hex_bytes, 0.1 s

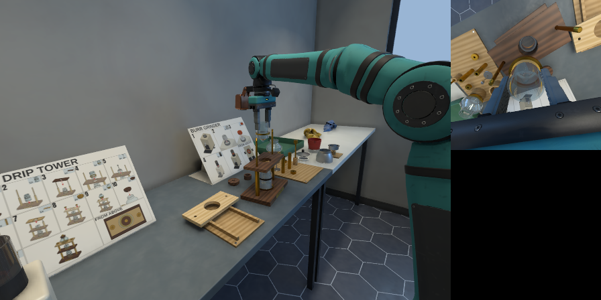R 143 156 836, 0 100 0, -80 0 -61, 49. Camera 443, -2 29 96, 100 6 0

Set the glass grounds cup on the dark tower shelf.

81E8168687FE8007E7A2E
